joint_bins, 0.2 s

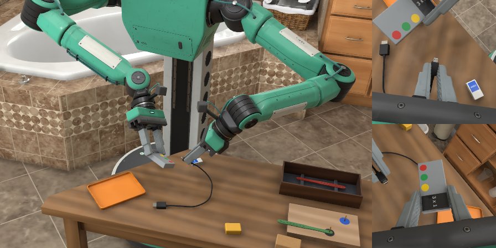R joints 97 2 -113 93 -144 40 49, 625 213 910, 58 55 -59, 81 -35 46, 41. L joints 44 67 -48 108 -83 59 -52, 573 297 879, 27 -60 -76, -96 -22 -17, 10. Torso joints 577. Camera 1556 672 1695, -77 -31 -55, -39 92 4

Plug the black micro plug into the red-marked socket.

128 128 128 128 128 128 128 73 123 132 125 142 91 99 204 1 128
